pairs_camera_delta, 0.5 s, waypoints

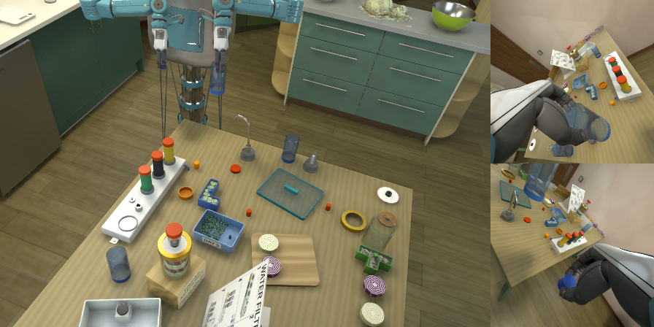R -344 -420 1643, -9 72 69, 2 70 -72, 23, tips 14 25 124, 21 63 125, 5 63 125. L -100 -370 1473, -8 72 69, -11 -70 71, 51, tips 15 -12 124, 21 -79 125, 4 -78 125. Base. Camera 1146, 9 -72 -69

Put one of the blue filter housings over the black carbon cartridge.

R: position x=+2 y=+1 z=+0 rotation rx=+0.0 ry=-0.1 rz=+0.1 grip=-15 thumb thumb_x=+3 thumb_y=+15 thumb_z=-4 index index_x=-1 index_y=-11 index_z=-4 middle middle_x=+0 middle_y=-5 middle_z=-2 | L: position x=+1 y=+1 z=+0 rotation rx=+0.0 ry=-0.1 rz=+0.1 grip=-15 thumb thumb_x=+1 thumb_y=-27 thumb_z=-5 index index_x=-1 index_y=+19 index_z=-3 middle middle_x=+0 middle_y=+10 middle_z=-2 | base forward=+28 left=-23 turn_left=+1.1
